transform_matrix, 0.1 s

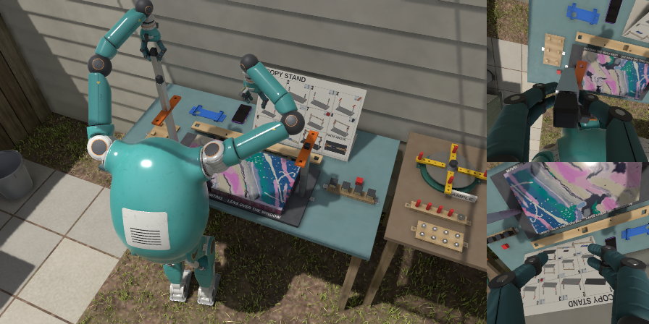R 408 -345 1137, 14 -8 -99, 50 87 0, 60, tips 0 -39 145, 12 38 146, -12 38 147. L 506 118 1278, -3 0 -100, -11 -99 0, 24, tips 0 20 145, 12 -21 146, -12 -21 146. Base. Camera -984 -554 2346, 65 13 -75, 15 -99 -4
right matrix: -0.855 0.500 0.140 0.408 0.494 0.866 -0.081 -0.345 -0.161 0.000 -0.987 1.137; gripper: 0.060; thumb: 0.000 -0.039 0.145; index: 0.012 0.038 0.146; middle: -0.012 0.038 0.147
left matrix: 0.993 -0.110 -0.033 0.506 -0.110 -0.994 0.004 0.118 -0.033 0.000 -0.999 1.278; gripper: 0.024; thumb: 0.000 0.020 0.145; index: 0.012 -0.021 0.146; middle: -0.012 -0.021 0.146
base: 0.000 0.000 0.000

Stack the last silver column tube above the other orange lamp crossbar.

right matrix: -0.854 0.500 0.146 0.408 0.495 0.866 -0.074 -0.347 -0.163 0.009 -0.987 1.136
left matrix: 0.993 -0.111 -0.032 0.505 -0.110 -0.994 0.006 0.116 -0.033 -0.002 -0.999 1.279; gripper: 0.009; thumb: 0.000 -0.006 0.133; index: 0.012 0.001 0.138; middle: -0.012 -0.001 0.138
base: -0.002 -0.010 -0.017
